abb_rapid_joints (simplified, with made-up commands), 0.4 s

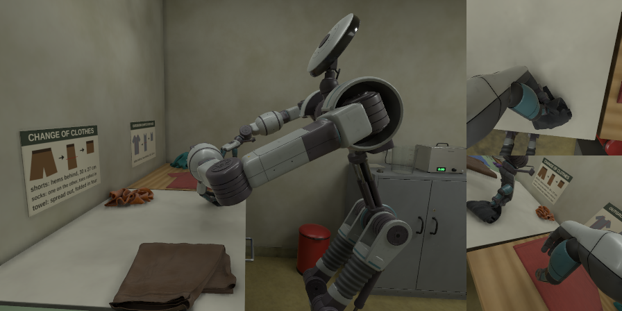R joints 71 100 -71 112 124 -26 -48, 549 -524 966, 15 10 -98, 81 56 18, 46, tips 22 25 153, 30 91 154, 6 91 154. L joints 85 17 -78 94 80 -88 110, 563 -179 885, -64 -49 -59, -48 -35 81, 0, tips 19 -46 153, 30 -64 155, 6 -63 153. Torso joints 489. Base. Camera 429 1073 1291, 5 -99 -16, -100 -5 2
T_ROB_R: MoveAbsJ [71.0,99.5,-71.5,111.6,123.9,-26.2,-47.7], v10, fine, tool0;
T_ROB_R: g_MoveTo 45.7;
T_ROB_R: Set_thumb [21.6,24.9,153.0];
T_ROB_R: Set_index [29.8,90.8,154.2];
T_ROB_R: Set_middle [5.9,91.1,154.4];
T_ROB_L: MoveAbsJ [84.7,17.1,-78.2,93.8,80.0,-88.3,110.1], v10, fine, tool0;
T_ROB_L: g_MoveTo 0.0;
T_ROB_L: Set_thumb [18.7,-46.2,153.0];
T_ROB_L: Set_index [30.3,-63.8,155.3];
T_ROB_L: Set_middle [6.4,-63.4,153.1];
Set_torso [488.9];
Set_base [0.0,0.0,0.0];

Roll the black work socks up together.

T_ROB_R: g_MoveTo 45.3;
T_ROB_R: Set_thumb [21.6,25.2,152.9];
T_ROB_R: Set_index [29.5,91.6,154.2];
T_ROB_R: Set_middle [6.0,91.4,154.3];
T_ROB_L: MoveAbsJ [84.6,17.4,-78.0,93.4,79.9,-88.1,110.0], v20, fine, tool0;
T_ROB_L: Set_thumb [25.5,-82.7,136.6];
T_ROB_L: Set_index [28.1,-36.8,142.4];
T_ROB_L: Set_middle [6.1,-55.3,148.6];
Set_base [0.0,0.1,0.0];
